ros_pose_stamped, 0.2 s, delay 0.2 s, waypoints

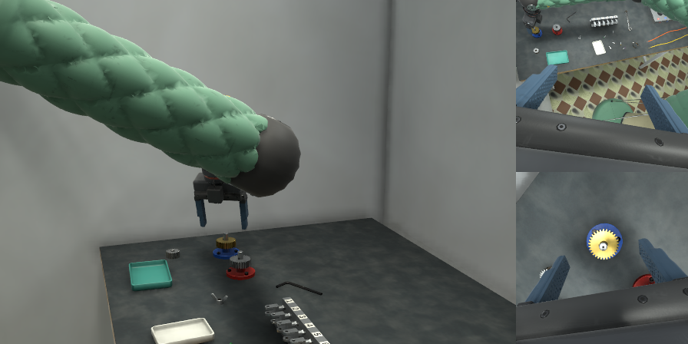R 896 -307 85, 26 2 -97, 12 -99 1, 91. L 451 9 638, 11 -67 -73, -98 -20 4, 110. Camera -383 -874 530, 91 34 -23, 35 -94 -1
right_pose: {position: {x: 0.8959, y: -0.3069, z: 0.0848}, orientation: {x: -0.990, y: -0.061, z: -0.131, w: 0.004}}
right_gripper: {position: 0.0911}
left_pose: {position: {x: 0.4514, y: 0.0088, z: 0.6379}, orientation: {x: 0.726, y: -0.582, z: 0.272, w: 0.246}}
left_gripper: {position: 0.1100}

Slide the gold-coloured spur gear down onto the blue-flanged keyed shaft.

right_pose: {position: {x: 0.8511, y: -0.3046, z: 0.1303}, orientation: {x: -0.989, y: -0.060, z: -0.133, w: 0.006}}
right_gripper: {position: 0.1100}
left_pose: {position: {x: 0.4512, y: 0.0088, z: 0.6379}, orientation: {x: 0.726, y: -0.582, z: 0.272, w: 0.246}}
